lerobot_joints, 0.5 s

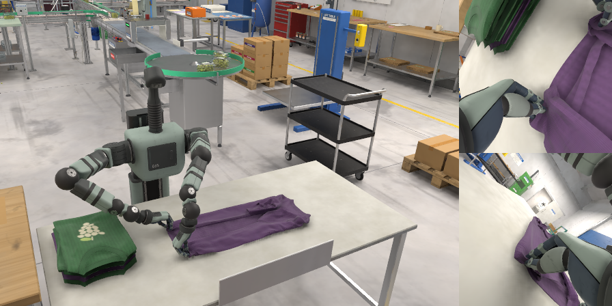R joints 103 56 42 125 -1 -14 -116, 356 -69 816, 4 42 -91, 4 90 42, 0, tips 13 34 105, 19 42 105, 5 41 106, -10 38 102. L joints 103 -18 40 44 34 -50 -97, 551 -68 816, 3 38 -93, 6 92 38, 0, tips 13 -35 106, 19 -44 106, 3 -40 106, -10 -38 102. Torso joints 656. Base. Camera 1827 -592 1925, -79 44 -43, 48 88 2
{"right_j1.pos": 103.0, "right_j2.pos": 56.0, "right_j3.pos": 41.8, "right_j4.pos": 125.0, "right_j5.pos": -1.4, "right_j6.pos": -14.2, "right_j7.pos": -116.0, "right_grip.pos": 0, "right_thumb_x.pos": 12.6, "right_thumb_y.pos": 33.7, "right_thumb_z.pos": 105.0, "right_index_x.pos": 18.5, "right_index_y.pos": 41.5, "right_index_z.pos": 105.3, "right_middle_x.pos": 5.0, "right_middle_y.pos": 41.2, "right_middle_z.pos": 106.3, "right_ring_x.pos": -10.0, "right_ring_y.pos": 38.4, "right_ring_z.pos": 102.5, "left_j1.pos": 103.1, "left_j2.pos": -18.2, "left_j3.pos": 40.2, "left_j4.pos": 43.7, "left_j5.pos": 34.4, "left_j6.pos": -49.5, "left_j7.pos": -97.2, "left_grip.pos": 0, "left_thumb_x.pos": 13.2, "left_thumb_y.pos": -35.2, "left_thumb_z.pos": 105.6, "left_index_x.pos": 18.8, "left_index_y.pos": -43.8, "left_index_z.pos": 106.0, "left_middle_x.pos": 3.4, "left_middle_y.pos": -40.1, "left_middle_z.pos": 106.5, "left_ring_x.pos": -10.4, "left_ring_y.pos": -38.3, "left_ring_z.pos": 102.3, "t1.pos": 656.5, "forward.pos": 0.0, "left.pos": 0.0, "turn_left.pos": 0.0}

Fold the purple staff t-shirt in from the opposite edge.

{"right_j1.pos": 111.1, "right_j2.pos": 49.4, "right_j3.pos": 44.8, "right_j4.pos": 128.9, "right_j5.pos": 6.5, "right_j6.pos": -7.3, "right_j7.pos": -104.8, "right_grip.pos": 0, "right_thumb_x.pos": 16.5, "right_thumb_y.pos": 65.9, "right_thumb_z.pos": 87.6, "right_index_x.pos": 15.2, "right_index_y.pos": 21.9, "right_index_z.pos": 94.4, "right_middle_x.pos": 3.9, "right_middle_y.pos": 29.7, "right_middle_z.pos": 99.6, "right_ring_x.pos": -10.0, "right_ring_y.pos": 38.5, "right_ring_z.pos": 102.5, "left_j1.pos": 107.2, "left_j2.pos": -6.4, "left_j3.pos": 47.9, "left_j4.pos": 56.0, "left_j5.pos": 32.0, "left_j6.pos": -44.9, "left_j7.pos": -98.9, "left_grip.pos": 0, "left_thumb_x.pos": 16.5, "left_thumb_y.pos": -70.0, "left_thumb_z.pos": 87.0, "left_index_x.pos": 15.0, "left_index_y.pos": -22.7, "left_index_z.pos": 95.0, "left_middle_x.pos": 4.3, "left_middle_y.pos": -28.9, "left_middle_z.pos": 99.4, "left_ring_x.pos": -10.4, "left_ring_y.pos": -38.3, "left_ring_z.pos": 102.3, "t1.pos": 656.4, "forward.pos": 0.0, "left.pos": 0.0, "turn_left.pos": 0.0}
